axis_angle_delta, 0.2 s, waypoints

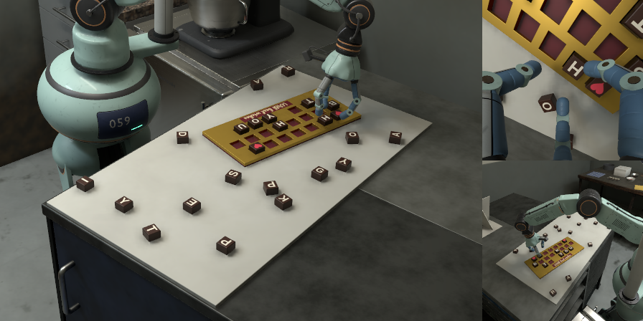R 475 386 987, 3 -25 -97, -16 95 -26, 56, tips 0 -36 147, 31 18 147, -31 18 147. Base. Camera 1744 -713 1962, -69 46 -56, 54 84 3

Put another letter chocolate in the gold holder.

position: 3.4 0.6 0.9; rotation: 0.52 0.24 0.82 12.8; gripper: 5.8; thumb: 0.0 -0.1 0.0; index: 0.1 0.1 0.0; middle: -0.1 0.1 0.0
base: 0.0 0.0 0.0
